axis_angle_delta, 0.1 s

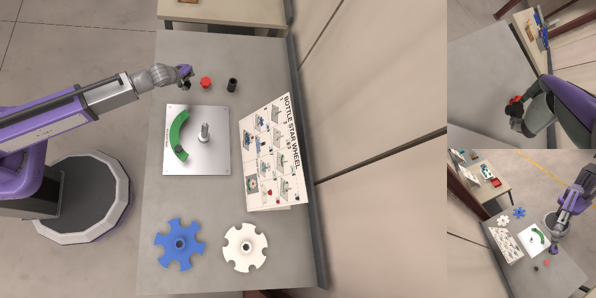R 714 328 103, 42 -10 -90, 25 97 1, 12, tips 15 21 122, 16 62 122, 7 33 70, -8 29 64, -17 31 56. Base. Camera 702 -308 1054, 14 31 -94, 99 -9 12

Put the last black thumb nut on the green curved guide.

position: -1.4 -5.1 1.1; rotation: -0.14 0.17 -0.98 1.7; gripper: 0.0; thumb: 0.1 1.6 -0.4; index: 0.2 -1.3 -0.3; middle: 0.0 0.0 0.1; ring: 0.0 0.0 -0.1; little: 0.1 0.0 0.1
base: 0.0 0.0 0.0
